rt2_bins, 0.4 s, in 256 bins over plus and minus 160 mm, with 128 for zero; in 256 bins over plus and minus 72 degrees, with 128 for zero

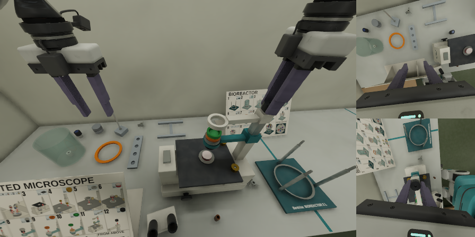R 426 -236 1173, 0 0 -100, -98 20 0, 33. L 414 246 1149, 0 1 -100, 7 -100 -1, 55. Base. Head 2 42. Camera 154 3 1364, 74 3 -67, 4 -100 0

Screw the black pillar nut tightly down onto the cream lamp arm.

0 128 128 128 128 128 128 160 128 128 128 128 128 128 145 128 128 128 128 128
